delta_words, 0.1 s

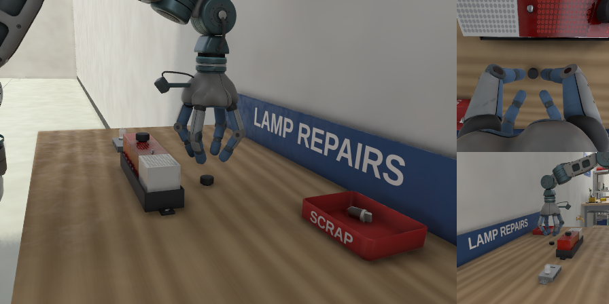R -31 208 752, 0 100 0, 36 0 93, 47, tips 0 -33 157, 33 0 157, 0 33 157, -33 0 157. Base. Camera 1130, 1 27 96, 100 -5 0

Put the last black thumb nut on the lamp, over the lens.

R down 8 tipaway 0 open 1t500500499i500500500m500501500r499500500 B500500500
